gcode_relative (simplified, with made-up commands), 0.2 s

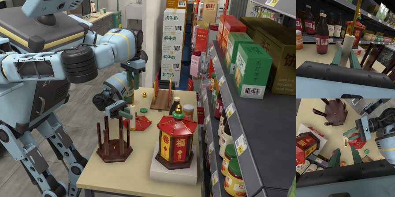R 433 80 273, 0 0 -100, -88 48 0, 34. L 429 80 120, 95 -31 0, -31 -95 0, 24. Base. Camera 810 -840 701, -28 85 -44, 95 32 2

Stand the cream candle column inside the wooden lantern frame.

T1 G91 G1 X0.1 Y0.5 Z-0.4
T2 G91 G1 X0.0 Y0.0 Z0.0 A0.0 B0.0 C0.0 S0.2
